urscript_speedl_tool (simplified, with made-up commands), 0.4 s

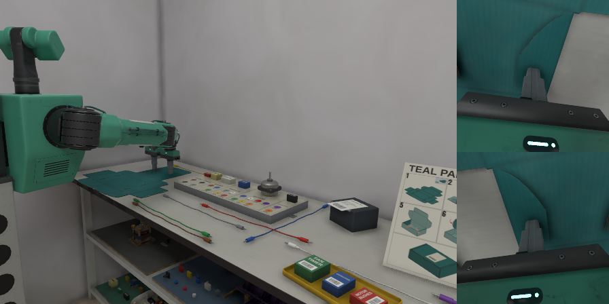R -305 451 1724, 0 100 0, -74 0 67, 0. L -412 452 1826, 1 100 0, -74 0 68, 0. Base. Camera 1254, 0 19 98, 100 -1 0

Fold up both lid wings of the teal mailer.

right: speedl(in_tool([0.004, -0.010, -0.110, 0.00, 0.00, 0.00]), a=5)
right: rq_move(255)
left: speedl(in_tool([0.004, 0.009, -0.111, 0.00, 0.00, 0.00]), a=5)
left: rq_move(255)
set_base([0.000, 0.000, 0.000])
